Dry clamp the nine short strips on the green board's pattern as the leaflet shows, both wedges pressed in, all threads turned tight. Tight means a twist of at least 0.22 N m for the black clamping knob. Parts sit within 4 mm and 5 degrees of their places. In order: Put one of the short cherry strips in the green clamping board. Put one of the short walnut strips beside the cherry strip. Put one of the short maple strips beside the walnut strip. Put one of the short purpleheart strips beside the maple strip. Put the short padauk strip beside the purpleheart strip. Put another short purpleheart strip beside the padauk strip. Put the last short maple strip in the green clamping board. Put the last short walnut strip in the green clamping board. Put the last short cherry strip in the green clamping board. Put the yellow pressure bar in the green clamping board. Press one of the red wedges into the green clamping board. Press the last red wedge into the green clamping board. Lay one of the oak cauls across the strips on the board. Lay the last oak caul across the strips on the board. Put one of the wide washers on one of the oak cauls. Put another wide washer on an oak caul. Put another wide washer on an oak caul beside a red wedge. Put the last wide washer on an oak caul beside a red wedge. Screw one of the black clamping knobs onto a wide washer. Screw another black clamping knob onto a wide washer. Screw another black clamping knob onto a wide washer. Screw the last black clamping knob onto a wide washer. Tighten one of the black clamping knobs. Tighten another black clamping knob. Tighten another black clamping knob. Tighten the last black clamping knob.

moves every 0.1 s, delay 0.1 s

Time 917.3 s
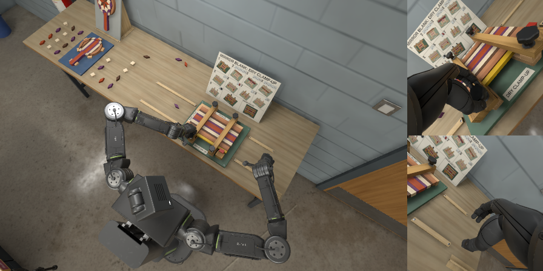C566 R578780337500600500555500583046t513510605i520569606m505569605r492534555l482533549e573736242 L487811389499600498415499447029t512483604i520441605m504441605r491464547l482465543e397740387

L498501500500553498500
L499501500501550498500t501486498i499509498r500499500
L499501500501549498500
L499501500500553498500
L499501500500560498500
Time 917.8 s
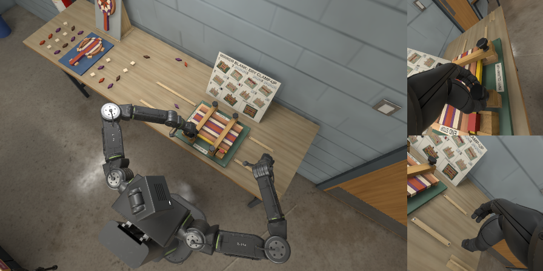C566 R578780337500600500555500583046t513510605i520569606m505569605r492534555l482533549e573736242 L487811389499600500402499521029t513482605i520440605m504441605r491464547l482465543e395744387

L499501499499566498500
L499501499499569498500t498486497m501507499e546522507
L499499499499558498500
L499496499499536498500
L499495499
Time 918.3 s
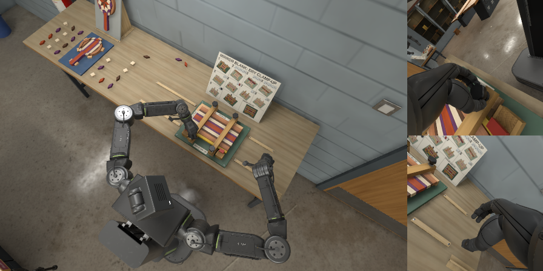C566 R579780337500600500555500583046t513510605i520569606m505569605r492534555l482533549e573737242 L487810389501600499452502588029t512482605i520440605m505440606r491464547l482465543e409753389

hold
hold
hold
hold
R493502502500492500500t500498500i500502500m500502500 L499498499t500489498i499507499m500506498
R487504506500484500500 L499499499t500496499i500502499m500502499
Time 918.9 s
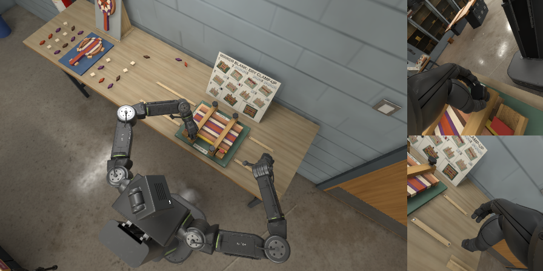C566 R578780337500600500555500583046t513510605i520569606m505569605r492534555l482533549e573737242 L487810389501600498455502589029t512482605i520440605m505440606r491464547l482465543e410753389

R482506508500478500500e501501505 L499500499t500501500i500499500m500499500
R481507509500476500500e501500506 L499499499t500501500i500498500m500498500
R481507509500476500500e501500507 L499489499t500501500i500498500m500498500
R481507509501476500500e501501508 L499478499500498500500i500499500m500499500
R481507509501476501500 L500477499500491500500t500503500i500497500m500497500
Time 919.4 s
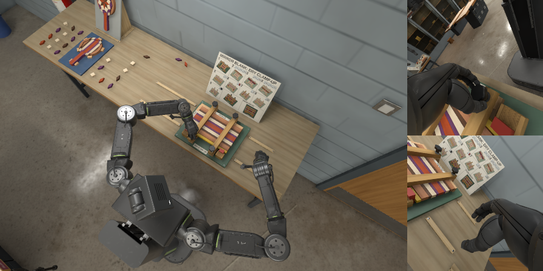C566 R571783341501600499525500597050t513508605i520570606m505570605r492534555l482533549e573737244 L487808389502600499455502589034t512485605i520438605m505438606r491464547l482465543e409752389

R481507509501476501500 L502484498500484501500t500508500i500492500m500491500r500500502l500501503
R481506509500476501500 L503491497500480501500m500492499r500502505
R481506509500476500500 L504496497500478500500r500501503l501502503
R481507509500476500500 L504498497500477500500r500501504l501501504e486493498
R481507509500476500500 L504498497500477499500r500501504e488491498
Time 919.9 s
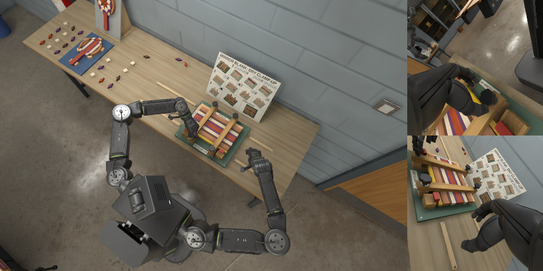C566 R563786345500600500489500599050t513508605i520570606m505570605r492534555l482533549e574739249 L489803389501600499434501575050t512492605i520430605m505430605r491465551l482467547e404749389

R480507509501476500500 L503498497500477499500
R481507509501476500500 L503498497500477500500l500500501
R481507509500476500500 L503498497499477500500r500500501l500500501
R481507509500476500500 L504498497500477500500
R481507509500476500500 L504498497500477500500
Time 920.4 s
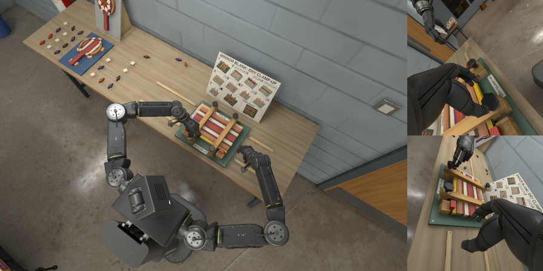C566 R555790350501600500454501589050t513508605i520570606m505570605r492534555l482533549e574741257 L491802388501600499412501548050t512493605i520430605m505429605r491466555l482467550e399745388

R481507509500476501500e499506524 L504498497500477500500
R481507508500476500500e498505525 L504498497500477500500
R481506509500476500500e497505527 L505498497500477500500e503479496
R481507509500476500500e496506528 L504498497500477500500
R481507509500476500500 L504498497500477500500e506480496
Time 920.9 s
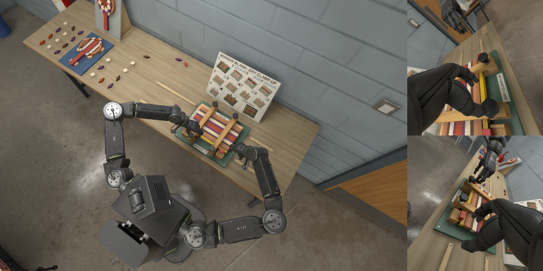C566 R547793354501600500426501567050t513508605i520570606m505570605r492534555l482533549e574743268 L493802387501600500401501515050t512493605i520430605m505429605r492466555l482467550e399737386

R481507509500476500500 L504497496500478500500e505488498
R481507509500476500500 L504498496500477500500
R481506509501476500500 L505497497500477500500
R481507509500476500500 L504498497500477500500
R481507509500476500500 L504498497500477500500
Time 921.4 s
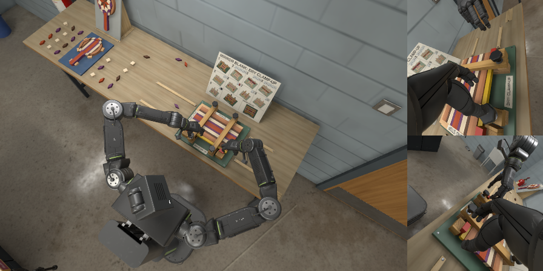C566 R540796358501600500407501536050t513508605i520570606m505570605r492534555l482533549e571747280 L495801386500600500402500481050t512493605i520430605m505429605r492466555l482467550e402731385

R481507509500476500500 L504498496500477500500
R481507509500476500500e485506530 L505498497500477500500
R482507508500478500500e484501529 L505498497500477500500
R487505505500485500500e488499520 L505498497501477499500
R493502502e493499512 L504498497501477499500
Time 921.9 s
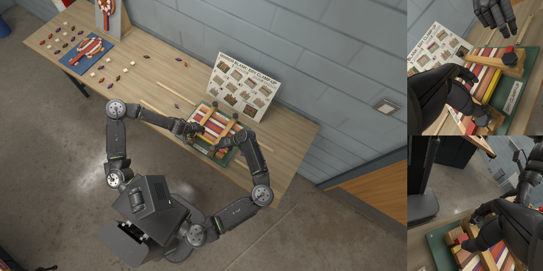C566 R533799362500600500400500504050t513508605i520570606m505570605r492534555l482533549e566749291 L497801385500600500412500452050t512493605i520430605m505429605r492466555l482467550e406731385

Re497499505 L505498496501477500500
L505498496500477500500
L505498496500477500500e524495498
L504499497500478500500e524494497
L503499498500485500500
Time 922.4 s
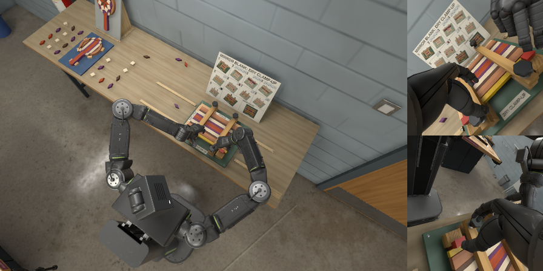C566 R531800363500600500400500498050t513508605i520570606m505570605r492534555l482533549e564748294 L499800384501600500434500425050t512493605i520430605m505429605r492466555l482467550e414729385

L501499498
hold
L499499499500499500500
hold
hold
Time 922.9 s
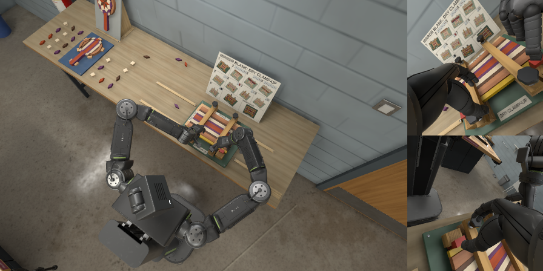C566 R531800363500600500400500498050t513508605i520570606m505570605r492534555l482533549e564748294 L500800384500600500445500417050t512493605i520430605m505429605r492466555l482467550e418728384

B500501500
B498510499
B495524497
B493535495
B493536495
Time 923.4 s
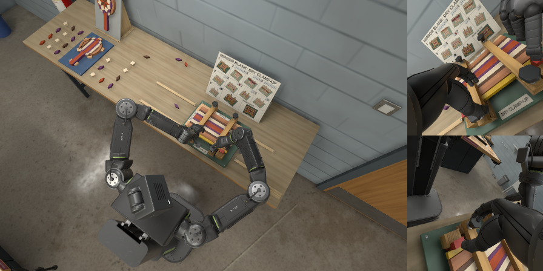C566 R529800363500600500400500498050t513508605i520570606m505570605r492534555l482533549e560748295 L498800385500600500444500417050t512493605i520430605m505429605r492466555l482467550e414728386

B495527496
hold
hold
hold
hold
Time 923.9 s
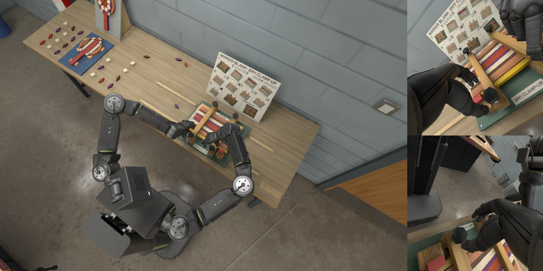C566 R518800368500600500400500499050t513508605i520570606m505570605r492534555l482533549e550748298 L487800389500600500444500417050t512493605i520430605m505429605r492466555l482467550e406728391

hold
hold
hold
hold
hold
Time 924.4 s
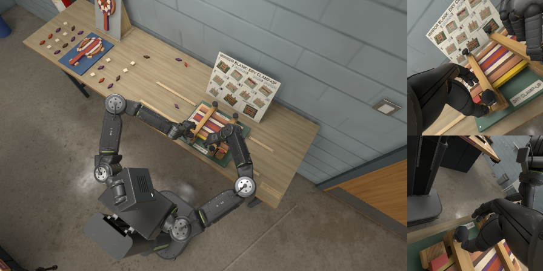C566 R517800368501600500400501499050t513508605i520570606m505570605r492534555l482533549e550748298 L487800389501600500444500417050t512493605i520430605m505429605r492466555l482467550e406728391

hold
hold
hold
R498513500 L498513499t500497500i500502500m500503500
R498526500500499500500t500505500i500498500m500497500l501500500 L499526499m500502500
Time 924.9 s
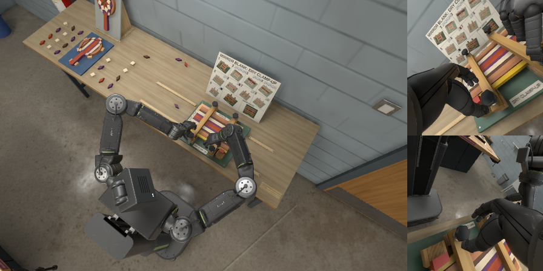C566 R518800368500600500400500499050t513508605i520570606m505570605r492534555l482533549e550748298 L487800389500600500444500417050t512493605i520430605m505429605r492466555l482467550e406728391

R498531500t500502500m500498500l501500501 L499531500t500499500
R499526500t500504500m500498500 L499526500t500497500i500502500m500502500
R499515499t500499500i500499500 L499516499t501492499i500504499m500504499r500500499l500500499
Lt500499500i500501500m500501500r500500501l501500500
Rt500499500 Lt500502500i500499500m500499500r500500501
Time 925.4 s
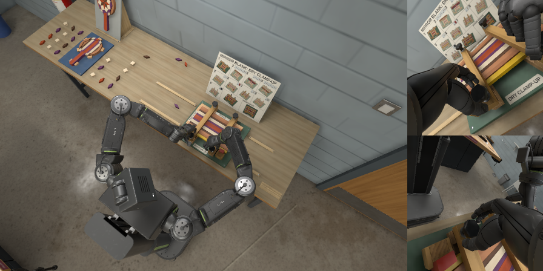C566 R518810368500600500400500498044t513511605i520569606m505568606r492534555l482533550e550754299 L487810389500600500444500417042t513488605i520433605m505433605r492466555l482467550e408734392

R499500498
R499500499 L499499500i500499500
hold
hold
Rt500505500i500494500m500494500 Lt500494500i500506500m500505500
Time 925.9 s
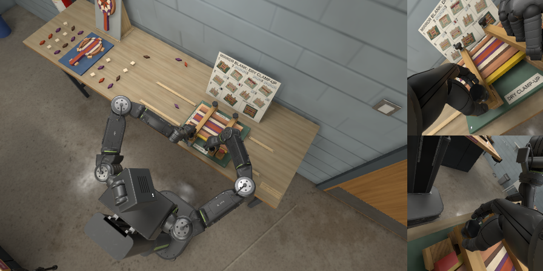C566 R518811368500600500400500498045t513510605i520568606m505568606r492534555l482533550e550754299 L487811389500600500444500417044t513489605i520432605m505432605r492466556l483467550e408735393

R500499499t500511500i500489500m500489500 Lt500489500i500511500m500511500
Rt500505499i500498499m500498499 L500500500t500492499i500503500m500503500r500500499l500500499
R500499500500503500500t501515497i499493499m500493498r500500498l500500498 L500500500500504500500t500499500i500501500m500501500r500500499l499500500
R499499500500520500500t502525492i499489497m500488495e507494487 L499500500500521501500t501492498i499505499m500504499e487498501
R499499499501540500500t503531489i499485496m499485495r500500497l500500498 L499499500500540501500t502479495i499512498m500511497r500500498l500499498
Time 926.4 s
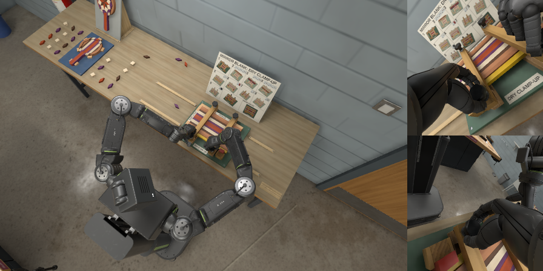C566 R518811368500600500400500505029t513519604i520560605m506561605r492534554l482533549e551754298 L487811389500600500438500422032t513484605i520439605m505439605r492466555l482467550e407735393

R499499499501554500500l500500498e517482464 L498499499500554500500t503468489i498516496m499515495e467503503
R499499499501559500500t503531488i498485496m499484494r500500498 L498499499500559499500t502468488i498516495r500500498
R499498499501555501500m500484495r500500498l501500498 L498499499500556499500t502468488i498518495m500515495r500500498l501500498
R499498499501550501500t504530489m500485495r500500498e499462487 L499498500500550498500t502471489r500500498
R499498500501545501500t503528490i497487496m500486495r500500498l500500498 L501498501500545498500t501474490i498517495r500500498l501500498
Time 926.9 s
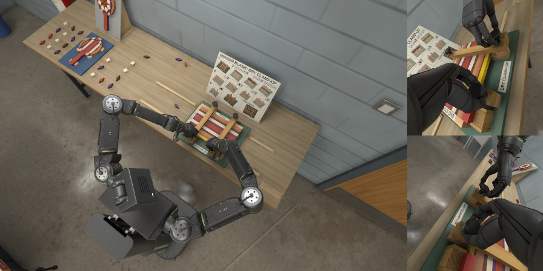C566 R518811368501600500434501575027t513520604i521560605m505560605r492534551l483533546e556742285 L487811389498600500401498490027t513479604i520440605m505440605r492466552l482467547e398733393

R499499499501543501500t503525492i497488497m500487496r500500498e485453506 L501497501500543498500t501477492i498514496m500513495r500500498l500500498
R498499499500541501500t502522493i498489497m500489496r500501498l500500498e491474504 L500497500499542498500t500480494i498512497m500510496r500500498
R498499499500542501500t502520494i498490498m500490497l500501498e501505501 L500498500499544499500t499484495i498510497m500508497r500500498l500500498
R499499499500549500500t502519495i498491498 L500498500499549499500t498486497i498509498m500508498r500499498
R499499500501557500500t504518495r500501499 L500498499499556499500i498510498l500499499
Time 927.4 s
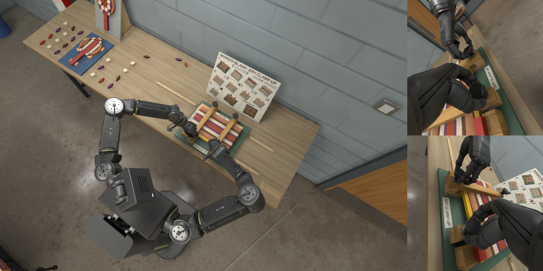C566 R518811368500600498485502599028t511520604i520560605m505561605r492534548l482534543e553732286 L487811389499600501411499546028t514480604i520440605m505440605r492466549l482467544e397744395

R500498500502561499500t504518495i498490498l500501499 L499498499499560499500t498483495i498512497m500510497r500499499l500499499e542524499
R499498500502550499500t502513497i499493499m500492498 L499498499499549499500t499488497i499508498m500507498
R499498500501513499500t499503500i500498500m500499500l500500501 L500498499499513499500t500498499i500502499m500502499l500501500
R499499500500476500500t499500500i500501500m500501500r500499501l500499501 L499498499500475500500t501501500i500499500m500499500r500501501e483494501
R499499499500451500500t500500499i500502500m500502500 L499498499500450500500t500501500i500499500
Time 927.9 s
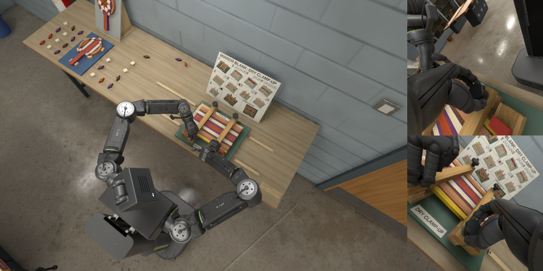C566 R518811368500600499536501593031t512517605i520561605m504561606r492535548l482535543e552737290 L487811390500600500445500584031t514482604i521439606m505439605r492465548l482466543e406753396

R500500498500443500500t500500499i500503500m500503500e506491480 L499498499500442500500t500502500i500498500m500498500e466474499
R501499498500444500500t499499500i500503500m500503500 L499498499499444499500t501502500i500498500m500498500
R501498501501449501500t499497500i500504500m500504500e505508492 L499498499500448499500t500504500i499496500m500496500r500500501l501500501
R501497502502453501500i500502500e510534493 L499499498500452499500t499503500i499498500m500498500r500501502l500500503
R500499501502455501500t500497500m501500500r500500502l500500501 L499499497500455499500r500499504e505463492
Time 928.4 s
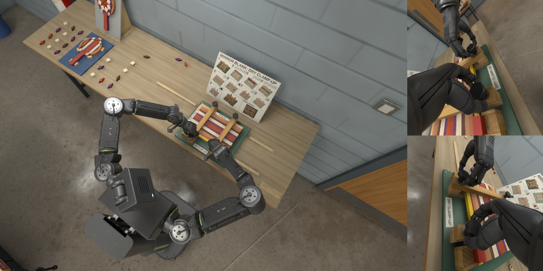C566 R517811368501600499465502594038t512515604i520565605m504566606r492534548l481534544e554735285 L487811390499600501403499525038t514485604i520435606m505435606r492466549l482467544e396742395

R501499499501455501500 L500499496499456499500r500500504l500500504e500491498
R500499499500451501500 L500499497499452499500e498515504
R498499499500445501500t501502501i500498500m500498500r500500506l501499506 L500498500500446499500t499498501i500502500m500502500r500500503l501500503
R498499500500441501500t501505501i500495500m500494500 L500498502501440498500t499495501i500506500m500506500
R498500499500440501500t501505500i500495500e480516542 L501498501502439499500t500495500
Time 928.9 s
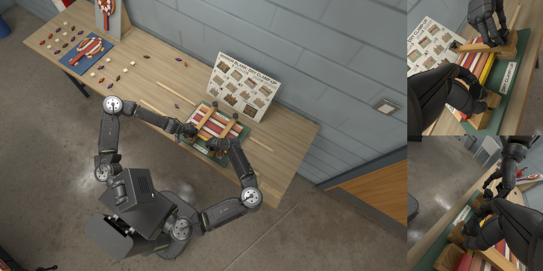C566 R518811368501600500407501538035t512515605i520563605m505563606r492534554l482533549e555754290 L487811389499600499415498447035t512485605i520437606m505437606r492466555l482467550e399739394

R499499499500455501500t500505500i500495500m500494500 L501498500502454499500t500494500i500506500m500506500
R499499499500474500500t500505499i500498500m500498499 Lt501492498i500503499m500503499
Rt501517496i499492498m500493497r500500498l500500498 L499498499501491500500t503479495i499508498m500508497r500500498l500500498
Rt502528490i498486496m500487494 Lt504473491i499510497m500510495
Rt502531488i498484495m499486494r500500497 Li498511497m499511495r500500497l500500498
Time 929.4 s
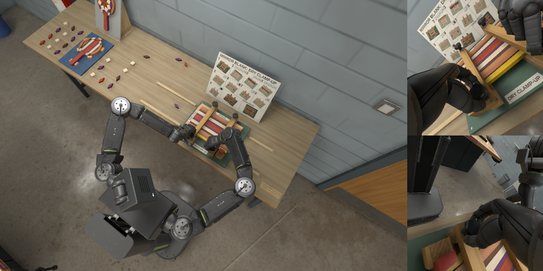C566 R518811368500600500400500498028t513519604i520560605m505559605r492534554l482533549e550755299 L487811389500600500443500418028t512482605i520441605m505441605r492466554l482467548e406740394

R499499498500502500500t503531488i498484495m499485494l501500498 L500498499500501500500t504473492i498512497m499512496l500500498
R499499498500517500500m500485495r499500498 L500497500500516500500t504475492r500500498e491496500
R499499499500537500500t503529490i499485496m500486496r499500498l501500498 L499497500500536500500t504476492m500511496r500500498l500500498
R499499499500552500500t502526491i499486496m500488496r500500498l500500498e517485466 L499498499500552500500t503479494i499509498m500508497r500500498e478498500
R499498499501559500500t502522493i499489497m500489496r500500498 L499498499500559500500t501482495i499508498m501507498r500500498l500499498
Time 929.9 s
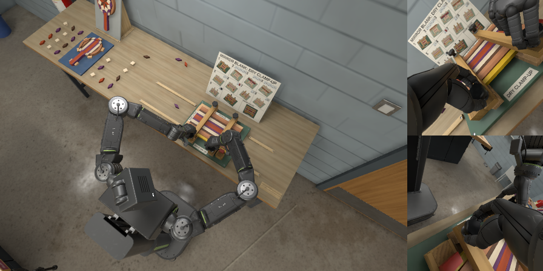C566 R518811368501600500403501523028t512519604i520560605m505559605r491534551l483533546e552755295 L487811389499600500425499434027t513481605i520441605m504442605r492466551l482467546e403740394

R499498499501558501500t502519495i499491498m500492497r500500498l500500498 L499498499500558499500t501484496i499507498m501506498r499500498
R499498499501554501500t502516496i499492499m500493498r500500498e503466482 L499497500500554498500t501486497r499500498l500499498
R499498498501550501500t502515497i498493499r500501498l500501498 L500497500500550498500t501485496i499509498m500508497r500499498e494516502
R499499498501548501500t502514497m500494498e496472496 L500497500500549498500t502481495i499511498m500511497l500499499
R498499498501547501500t502516496i498492498m499492497 L500497499499548499500t502479493i499512497m500511496r500499499
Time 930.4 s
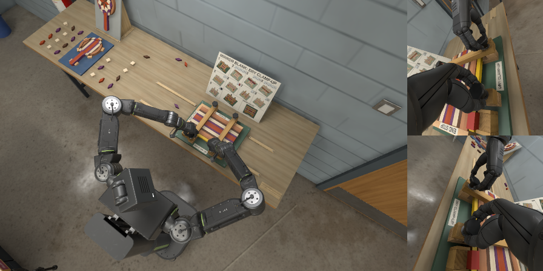C566 R518811368501600499451501587029t512519605i520560606m506560605r492534548l482534544e556741284 L487811389499600501401499510028t513481605i520440605m505440605r492466548l482465543e395738394

R498499499501551501500t502517496i499490498m499491497r500501499l500501499 L500498499499551499500t501479494r500499499
R499499499501556500500t504519495m500490497 L500498498499556500500t500480494
R499498500501560500500t504521494i499488497m500489496 L499497498499560499500e538524500
R499498500501560499500t504519495i499489498m500490497r500501500 L499497498499560500500t499483495i498511498m500509497
R499498500501533499500t501509498i499495499m500495499e489505525 L499497498499532499500t500492498i499505499m500504499e529503497
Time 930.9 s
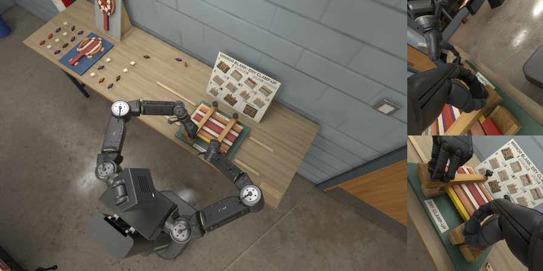C566 R518811368499600499528501596028t512519604i520560605m505560605r492535547l482535542e554739287 L487811390500600501439499579027t513480604i521440605m505440605r492464547l482465543e402753396

R498498499501493499500t499500500i500501500m500501500r500499500 L499497498499493500500t501500500i500499500m500501500
R499499499500460499500t500499500i500502500m500502500r500499500 L498497499500459500500t501501500m500499500
R499499498500444500500i500503500m500503500e508494476 L498498498500444500500t501501500i500498500m500499500e464479501
R500499498500442500500t500499500i500503500m500502500 L499498499500442499500t501501500i500498500m500498500
R500498500501445501500t500497500i500504500m500503500e502496491 L499499499500444499500t501503500i500497500m500497500
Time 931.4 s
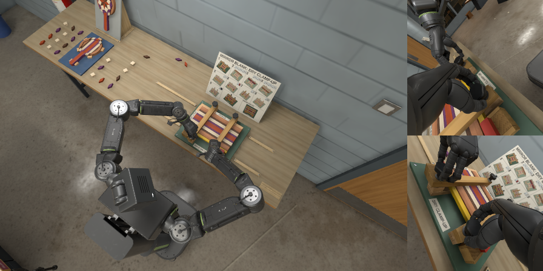C566 R517811367501600499502501600033t511517605i520563606m505563606r492535547l482535542e555740286 L487811390499600501420499560033t513483605i521437606m505438606r492464547l482465543e400751396

R501497502502449501500t501496500m500503500r500500502l501498502e507522492 L499499499500447499500t500504500m500496499r500500503l501502502
R501498502502452501500i500501500r500499505l500498504e508541497 L499499498499451499500i499499500m500498499r500501503l500501502e502459492
R501499499501453501500t501499500m500500499l500499503 L499498497499454499500t499502500r500502506l500501504e502482496
R500500498500450501500l500500505 L500498497499452499500r500500503
R499499499500446501500t501501500i499499500m500499500r500500504 L500498499501446499500t499499500i500501500r500501504l501501505
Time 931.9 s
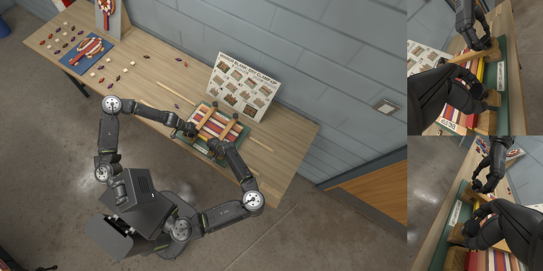C566 R518811368501600500428501569039t512513605i520565606m505565605r492534552l482533547e557750284 L487811389498600499402498482039t513487605i520435606m505435605r492466552l482466547e396736394

R498499500500441501500t500505500i499494500m500496500l500500503 L500498500501441498500t499494500i500506500m500504501r500500503
R498499500500439501500t500505500m500495500e479513544 L501498500501439498500
R498499499500464501500t500505500i500494500m500495500e486499530 L501498500501463498500t500495500i500506500m500505500
R499499499500504500500t500499500i500499500m500495500 L500499499501503500500t501500500i500502500
R499499499500538499500t500507499i500496499m500498500 L499500499501537501500t503485497i499506499m500506498r500500499l500500499e481497500
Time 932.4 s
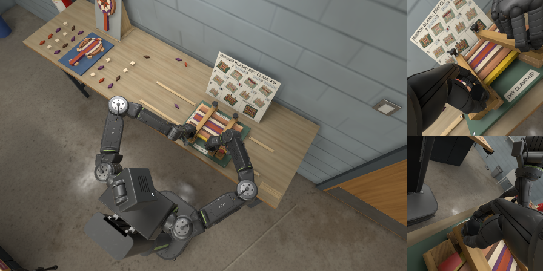C566 R518811368499600500401499512032t513517605i520561606m505561605r492534555l482533550e552756296 L487811390501600499433500426031t511484605i520440606m505439605r492466555l483467550e403739394

R499499498500555499500t501520494i499490497m500493497r500500498l501500499 L498500498500555501500t504474492i498511497m500510496r500500497l500500498
R500499498501557500500t503531489i498484495m499488495l501500498 L498500498500557500500t503469489i498515495m500513495
R500498499501554501500t505532488i498483495m499487495r500500497 L499499499500554499500i498516495r500500498l501500498
R499498499501550501500t505531488i498482495m500485495l500500498 L500498500500550498500t502474490i498517495m500515494r500500498l501500498
R498498499501549501500t505530489m500486495r499500498l500500498e497470496 L501497500500549498500t502475491m500515495r500500498
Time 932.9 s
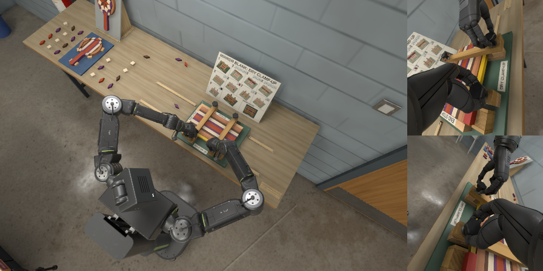C566 R518811368501600499442501581027t512520604i521560605m505559605r492534552l482533547e557745284 L487811389498600501400498500027t513479604i520440605m505440605r492466552l483467548e396737394

R497498498501549500500t504528490i497483495m500487495r499500498e498485499 L500498500499550498500t502476492i498516496m499514495r500500498l500500498
R498498499501552501500t504525492i497484496m499488496r500500498l500501498 L500498499499553498500t502477493i498515497m499513496r499500498l500500498
R499498499501557500500t505521494i497487497m500490497r500500498 L500498499499557499500t501479494i498513497m500511497r499500498l500500498
R499498500502560500500t505518495i498489497m500492497r500501498l500501498 L499498499499560499500t499482495i498512497m501510497r500499498l500500498
R499498500502562500500t504514497i498490498m500493498r500500498e486501533 L499498499498561499500t499485496i499510497m500507497e546519498
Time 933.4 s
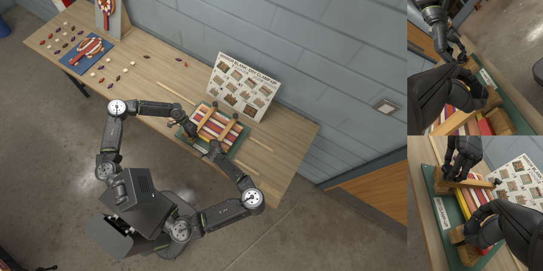C566 R518811368500600499517501598028t512519604i520560606m505560605r492534549l482534545e555743286 L487811390499600502430498572028t514480604i520439606m505440605r492466549l482467545e401752396

R498497500502537500500t501507499i499495499m500497499r500500499 L499498498498536499500t499493499i500505499m500504499
R498498500501497499500t499501500i501500500m500501500r500500501l500500501 L499498499499496500500t501500500i500500501m500501500r500501501l500500501
R498498499500463499500t500501500i500501500e507496481 L499498499500462500500t501500500i500499500m500499500e474485503
R499499498499445499500t500500499i500502500m500502500r500500501 L498498499500445500500t501501500i499499500m500499500
R500499498500442500500t500499499i500503500m500502500 L499498499500442499500t501501500i499498500m500498500
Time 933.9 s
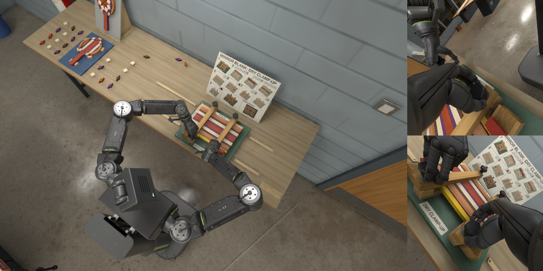C566 R517811368500600499522501598032t512517605i521561606m505562605r492534550l482534545e554742288 L487811390500600501434499575032t513482605i521438606m505438606r492466549l482467545e404753396

R501499499501444501500t500498500i500504500m500503500 L499499499500444499500t501503500i499497500m500497500
R501498501501448501500t500495500i500504500m500505500r500500502l501499502e504513495 L500499499500447499500t500505499i500496499m500495499r500500503l500500501e495452492
R501498501502452501500t501497501i500502500m501504500l500499503 L499499498499451499500t499504500i500498499m500497500l500500503e506453490
R500499500501454501500t501498500m501501500l500499503 L499498496499455499500t499502500i500500499m501500500r500501503e504474494
R499500499500453501500m500498500r500500502l500499503 L499499496499454499500i500501500m500501500r500500502l501501502e499505501
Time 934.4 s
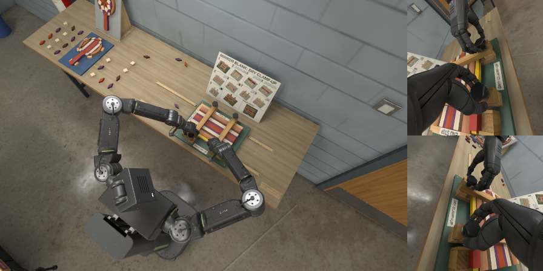C566 R518811368501600499446501584041t512513604i520566606m505568605r492534551l482533547e556743283 L487811390499600501400499504041t514487604i520434605m505433605r492467552l482467547e397736394

R499499500500448501500i499499500l500500501 L500499499500448499500m500501500r500500502l500500501e503521505
R498499500500442501500t500505500i499494500m500496500r500500503l501500502 L500498502501442499500t499495500i500505500m500505500r500499503l500500502
R498499500500439501500m500495500 L500498502502439499500
R498499499500447501500i500494499m500495500r500500502e480509538 L501498500502447499500t500495500i500505500m500505500
R499499498500467501500t500499500i500498499m500495500 L500498498502466499500t500496500i500499500m500505500
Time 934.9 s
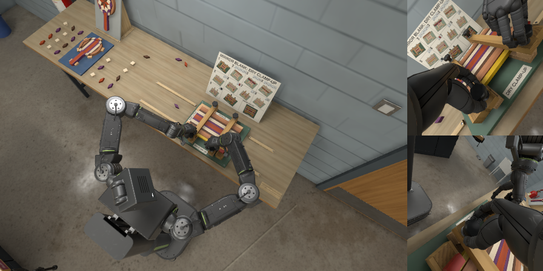C566 R518811368500600500401500511032t513516604i520561606m505561605r492534555l482533550e552756296 L487811390500600499433499426032t512484605i520439605m505439605r492466556l482467550e403740394

R499499499500485500500t500505499i500496499m500498499 Lt501490498i499504499m500504498r500500499
Rt501518496i499491498m500494497r500500498l500500498 Lt504478494i499510497m500509496r500500497l500500498
Rt502524493i499488497m500491496 Lt505468488i498516496m499515494l501500498
Rm500492497r500500497 L500499499r500500497
R500499498500510499500t501523493i499487497l501500498 L500499499500509500500t506469488i498516496m499516494l501499498e496496500
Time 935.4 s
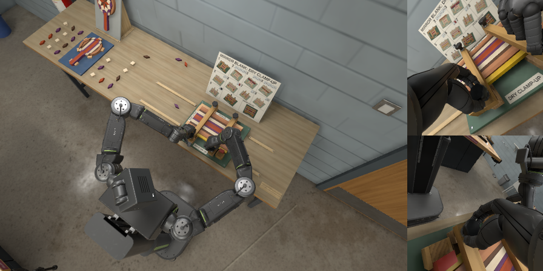C566 R518811368500600500400500498028t513518604i520559605m505559604r492534554l482533549e550756299 L487811389500600500443501418028t511481604i520440605m505441605r492466553l482467548e406741394

R499499498500529499500m500492498r500500498 L500499499499528500500r499500498
R500499498500547499500t502522494r500500498l501500498 L500499499499547501500t505471490i499514496m500514495r499500498l500500498
R500499498501557500500t504525493i498487497m500490497r500500498l500500498e517484463 L499500499500558501500t504475492i499512497m501511496r500500498l500500498e470495500
R500499499501558501500t505527491i498486496m499489496r500500498l500500498 L499500498500559500500t503479494i499511498m501510497r500500498
R500499498501555501500t505527491r500500498l500500498 L499500498500555499500t502482495i500510498m500508497r500499498l500500498
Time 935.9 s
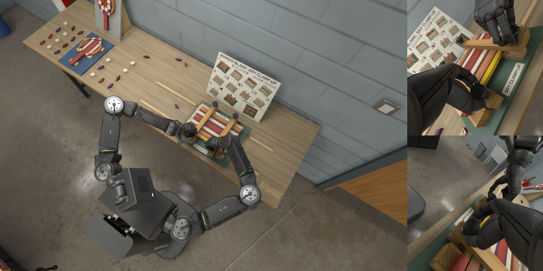C566 R518811368502600499413502550028t511518604i521559605m506559605r492534550l483533546e555753290 L487811390498600500409499459028t512481604i519440605m505441605r492466550l482467545e398739394

R499499498501552501500t505525492r500501498e500462488 L500499499499551499500t502485496i500509498r500499498l500499498e494509501
R499499498501550500500t504523493i497487497m500491497l500501499e495461496 L500499499499549499500t502486497m500509497
R498499498501549500500t504522493l500501499 L500499499499549499500t502484496i499510498m500510497r500499499
R498500498500550500500t504522494i498487497r499501499 L499499498499551499500t502479494i499512497m500511496l500499499
R498499499501554500500t504521494l500501499 L499499498499556499500t502477493i498513497m500512496
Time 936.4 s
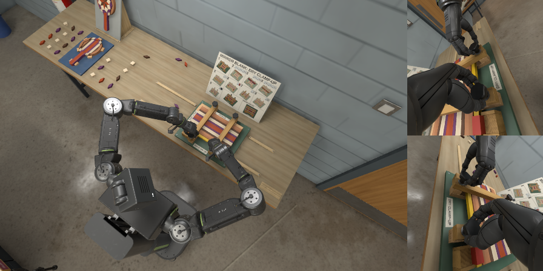C566 R518811368500600499473501596028t512519604i520560605m505559604r492535548l482534544e555738284 L487811390499600501406499533028t513481604i520439605m505441605r492465548l482466543e395744395

R499499499501559500500 L498499498499559499500t502476492i498514497r500499499e535527501
R499499499502561499500t505520495i498487497m500491498r500501499 L498499498499561499500
R498499499502543499500t502511498i499493499m500495499e491506524 L498499498500543499500t501486497i500508498m500507498e537506497
R498499499501505499500t499501500i500499500m500499500r500499500 L498499498500505500500t501499500i500501500m500501500r500501501
R498499499500469499500t499500500i500501500m500501500r500499501e506498485 L498499499501469501500t501501500i500499500m500499500
